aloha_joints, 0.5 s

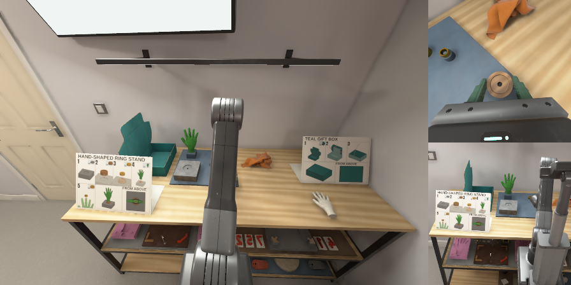R joints 6 50 110 -123 25 -26, 591 -97 38, 48 -41 -78, -65 -76 0, 57. Torso joints 509. Base. Camera -79 2 722, 84 2 -54, 2 -100 0
[0.098, 0.880, 1.929, -2.148, 0.444, -0.447, 0.51, 0.509, 0.000, 0.000, 0.000]

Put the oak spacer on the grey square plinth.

[-0.008, 0.795, 1.939, -1.953, 0.419, -0.623, 0.42, 0.509, 0.000, 0.000, 0.000]
